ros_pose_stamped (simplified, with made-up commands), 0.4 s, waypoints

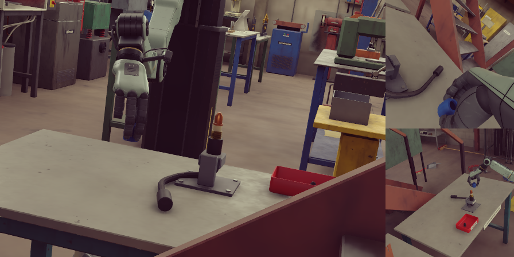R 789 255 115, 1 0 -100, 86 52 0, 28, tips 20 32 149, 31 79 150, 7 79 149, -14 50 69. Camera 2093 900 458, -91 -35 -21, -38 92 13
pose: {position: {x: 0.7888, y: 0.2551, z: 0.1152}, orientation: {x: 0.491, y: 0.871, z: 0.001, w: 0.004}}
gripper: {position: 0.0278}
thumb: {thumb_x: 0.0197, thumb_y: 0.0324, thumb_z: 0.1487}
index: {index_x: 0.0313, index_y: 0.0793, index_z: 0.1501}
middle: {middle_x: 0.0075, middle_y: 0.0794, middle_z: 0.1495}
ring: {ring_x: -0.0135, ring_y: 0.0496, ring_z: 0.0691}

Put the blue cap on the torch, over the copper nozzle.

pose: {position: {x: 0.7604, y: 0.2975, z: 0.1652}, orientation: {x: 0.358, y: 0.934, z: 0.001, w: 0.001}}
gripper: {position: 0.0127}
thumb: {thumb_x: 0.0226, thumb_y: 0.0598, thumb_z: 0.1405}
index: {index_x: 0.0290, index_y: 0.0642, index_z: 0.1458}
middle: {middle_x: 0.0071, middle_y: 0.0673, middle_z: 0.1452}
ring: {ring_x: -0.0135, ring_y: 0.0520, ring_z: 0.0674}
